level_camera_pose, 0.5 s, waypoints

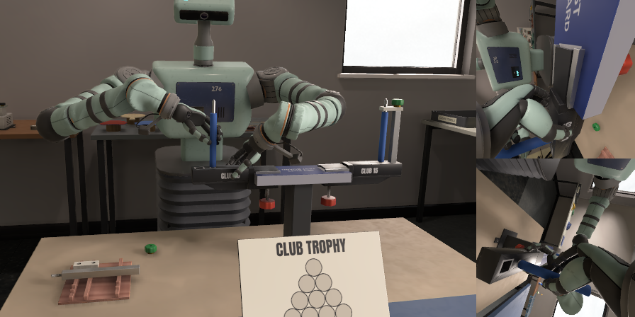R -59 197 1076, 63 58 -52, 66 -4 75, 15, tips 12 24 105, 18 52 107, 4 51 106. L -9 278 1086, -65 75 -12, 18 0 -98, 34, tips 13 -12 105, 18 -59 105, 4 -59 105. Base. Camera 498, 0 22 98, 100 -2 0
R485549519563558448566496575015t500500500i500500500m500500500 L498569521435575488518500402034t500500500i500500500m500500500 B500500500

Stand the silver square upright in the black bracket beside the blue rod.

R483549521562559448566496575030t501494499i500510499m500509499 L498569521435575488518500402019t503465489i499521493m500512495
